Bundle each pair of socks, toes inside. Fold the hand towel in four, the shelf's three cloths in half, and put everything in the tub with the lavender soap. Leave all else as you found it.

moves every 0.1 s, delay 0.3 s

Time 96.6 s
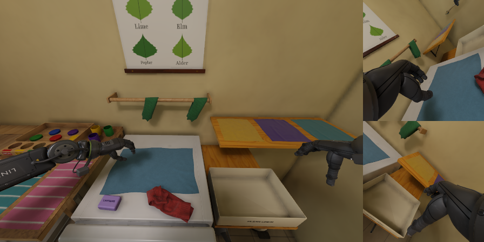C532 R598574308500600500500500600081t513490603i518589604m503590605r489590602l476588586e618520213 L447597339532591527430542442029t512481605i518440606m503440605r490439602l476438592e375557254 E500532

R496508500499497501500e506509505
R491518501498494502500e513520510
R485528503497490503500e519530517 L501499499
R477538505496486503500e524542525
R467546506495481504500e526553534
R456551507495477504500e525564542
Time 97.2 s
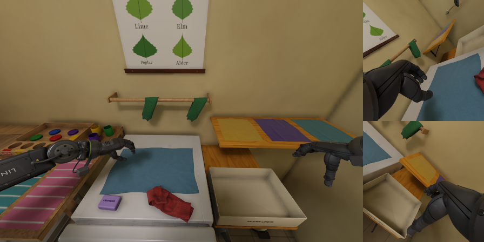C532 R597578309499600498496502600081t513490603i518589604m503590605r489590602l476588586e622524216 L447596339532591527431542442029t512481605i518440606m503440605r490439602l476438592e375557254 E500532

R444553507496474504500e520571549
R432551506498471504500e512576555
R422547504500469504500e503579559
R415540500503467504500e490577562
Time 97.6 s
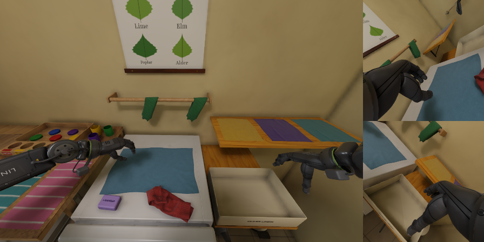C532 R585593311495600492474507596081t513490603i518589604m503590605r489590602l476588586e630544229 L447596339532591527430542442029t512481605i518440606m503440605r490439602l476438592e375557254 E500532

R410532497505467503500e481572563
R410523493507468503500e470566562
R413515490508470503500
R420507488509473503500
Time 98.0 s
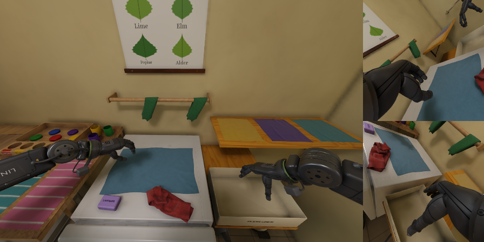C532 R559609312495599490442505581081t513490603i518589604m503590605r489590602l476588586e629570249 L447596339532591527431542441029t512481605i518440606m503440605r490439602l476438592e375557254 E500532

R431502487509477503500
R444499486509481502500
R458497488507486502500
R474497491505491502500
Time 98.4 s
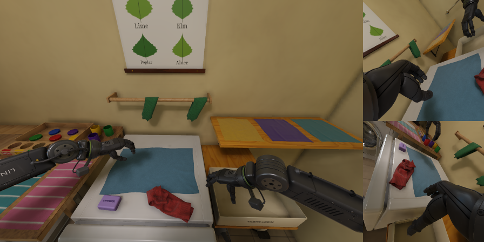C532 R534614310495600496420498559081t513490603i518589604m503590605r489590602l476588586e620584263 L447596339532591527431542441029t512481605i518440606m503440605r490439602l476438592e375557253 E500532

R487498495
hold
hold
R501500499500500500500
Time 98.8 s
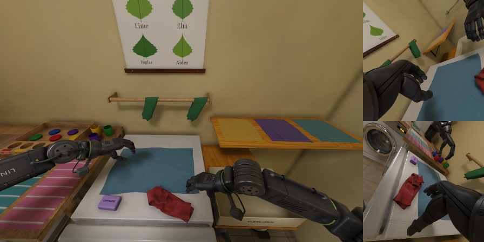C532 R518614307493600503410492543081t513490603i518589604m503590605r489590602l476588586e610592273 L447596339532591527431542441029t512481605i518440606m503440605r490439602l476438592e375557253 E500532

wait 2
R499500499500499499500t500504501i500498501m500499500r500497500l500498501
R497500499t500515503i500492502m500496500r500495500l500496502
R495501499499498499500t500504501i500496501m500495500l500497502
R495502499499498498500t500503500i500495500m500495500r500495500
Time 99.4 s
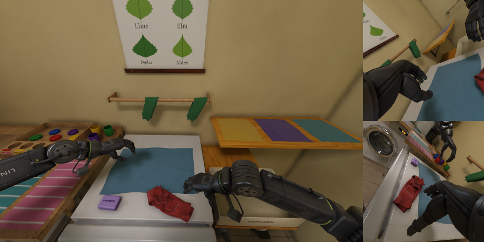C532 R517614306492600504410491542081t513490603i518589604m503590605r489590602l476588586e610593273 L447596339532591527431542441029t512481605i518440606m503440605r490439602l476438592e375557253 E500532

R494503499t500499499m500495500r500496500
R494504498499498498500t500507501i500496501m500498500r500495500l500496502
R493506498t501523500i500489501m500494500r500496500l500495502
R493507499499498498500t500503500i500496500m500496500r500496500l500497501
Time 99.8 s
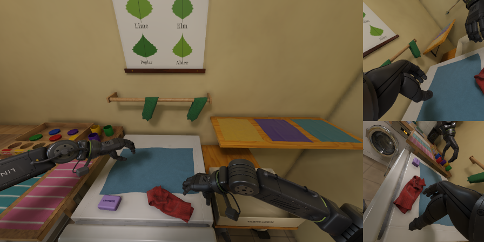C532 R515615306494600503409493540074t513497605i518582606m503584605r490584602l476585588e608593275 L447596339532591527431542441029t512481605i518440606m503440605r490439602l476438592e375557253 E500532

R493508499t500498499i500499499m500495500r500496500l500497501
R493508499500498498500t499495499i500501499m500495500r500495500l500496502e493502506
R492509498t500500499i500498499m500495500r500495500l501495502e495500506
R492510499500498498500i500496500m500495500r500495500l501493502e494498508
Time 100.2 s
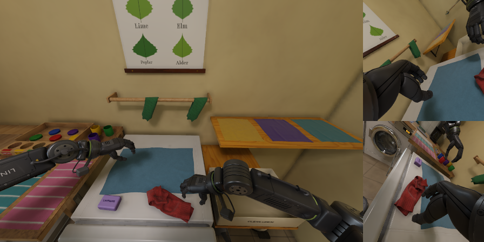C532 R512617306496600501408496538058t513506605i518576606m503578605r490578602l476580590e604595278 L447596339532591527431542441029t512481605i518440606m503440605r490439602l476438592e375557253 E500532

R493511499499498498500t500503500i500495500m500495500r500495500
R493512499499498498500t500506500i500496500m500498500r500495500l500495500
R492513499499498499500t501520497i500489499m500495499r500495500l500496500
R492515499500498499500t500503500i500496500m500496500
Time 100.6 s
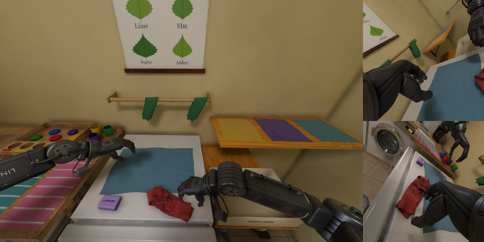C532 R510620306498600501407498536054t513506604i518573605m503573605r490572602l477573592e603595279 L447596339532591527431542441029t512481605i518440606m503440605r490439602l476438592e375557253 E500532

R491520499500499499500t500501500i500496500m500495500r500496500l500497500
R491524499t500500501i500498500m500499500
R494520498t500510499i500494500m500499500
Rt500499500i500500501m500498500
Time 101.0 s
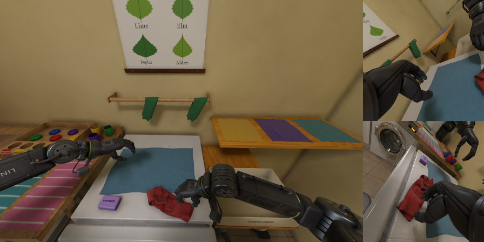C532 R507625306500600500406500534037t513517604i518565605m504568605r490567602l477569592e600597280 L447596339532591527431542441029t512481605i518440606m503440605r490439602l476438592e375557253 E500532

Ri500502500
R501500499i500503500
hold
hold
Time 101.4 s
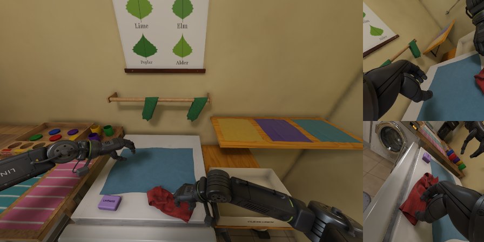C532 R505631306500600500406500534035t513517604i518564606m504565605r490565602l477567592e598600280 L447596339532591527431542442029t512481605i518440606m503440605r490439602l476438592e375557253 E500532

hold
hold
R501499499
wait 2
R501503499
R501507498
R501510498
R501511498
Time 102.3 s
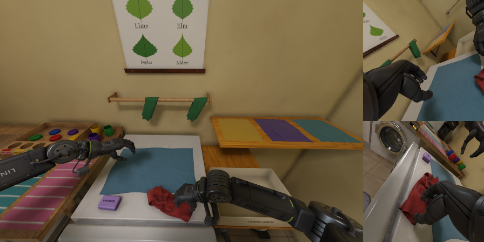C532 R505631306500600500406500534038t513514604i518565605m504565605r490565602l477567592e598600280 L447596339532591527431542442029t512481605i518440606m503440605r490439602l476438592e375557253 E500532

R501511499
R501511499
hold
R501504499
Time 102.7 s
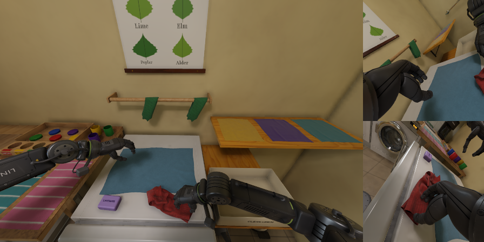C532 R505634306500600500406500534038t513514604i518565605m504565605r490565602l477567592e598601279 L447596339532591527431542442029t512481605i518440606m503440605r490439602l476438592e375557253 E500532

hold
R501503499500500500500
Rm500501501
hold
